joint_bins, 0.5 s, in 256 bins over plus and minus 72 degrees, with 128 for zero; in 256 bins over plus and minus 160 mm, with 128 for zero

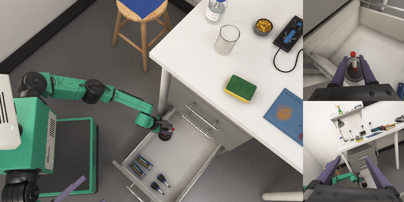R joints 8 55 57 129 -70 75 21, 337 -213 812, 77 64 -7, 55 -71 -43, 80. L joints 52 12 -72 29 -138 23 28, 642 108 198, 66 -6 -75, -10 -99 -1, 36. Torso joints 255. Camera 500 -240 1586, 3 35 -93, 100 -7 1

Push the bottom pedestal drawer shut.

128 128 128 128 128 128 128 255 129 151 123 178 113 153 156 116 128
